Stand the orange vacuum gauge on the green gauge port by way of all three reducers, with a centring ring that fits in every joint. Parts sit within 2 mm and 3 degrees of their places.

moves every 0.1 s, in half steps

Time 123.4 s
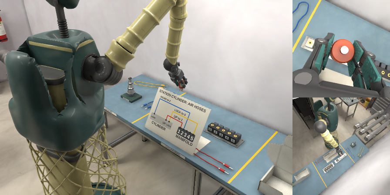C530 R551703646537580547579499439039e533543580

R429498587500486500500
R429498587500484500500
R427498586500484500500e482510549
R430498585502484501500e483512547
R433498584502486501500e468508557
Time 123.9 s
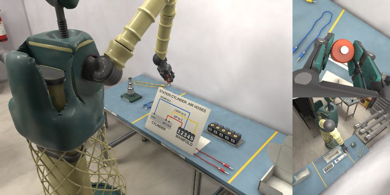C530 R532702669531580551586499450039e524544599

R430498585502484501500e457506563
R427498588500484500500e453504564
R427498586500484500500e449504562
R430498585502486501500e448506560
R431498583502486501500
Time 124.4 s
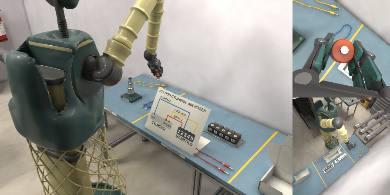C530 R512703693523580555592499462039e510545616

R427498582500484500500
R421498580500484500500e443508551
R416498576502484501500e441510549
R411502563502482501500
R403504547500482500500
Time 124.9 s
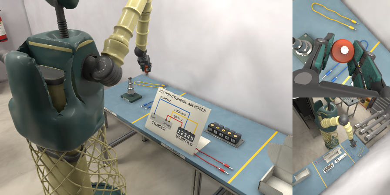C530 R491703713515580558597499476039e494548630

R398506522500482500500
R394508497500484500500e464504521
R398512477502484501500e472504517
R411516469502486501500
R439522480499490502500
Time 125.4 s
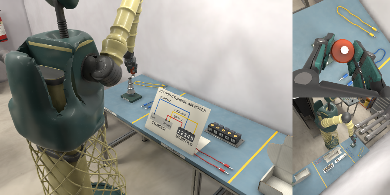C530 R464706712507580560600499490039e484549637

R468526494499494502500
R489518500
R498506499
hold
hold
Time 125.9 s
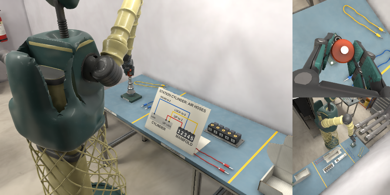C530 R460710711505580560600499493039e484553640

hold
hold
R499504521
R496508539
R495510549
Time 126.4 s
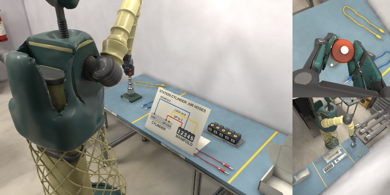C530 R459711715505580559600500493039e483554642

R495510547500502500500e473514522
R499508532
R499506515500500500500
R499508504
R499510502
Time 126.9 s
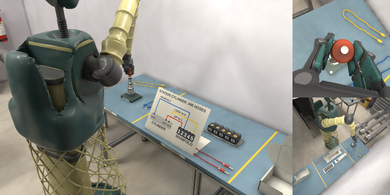C530 R459713723505581559600500493039e479557645

hold
hold
hold
hold
R500500500500500500517
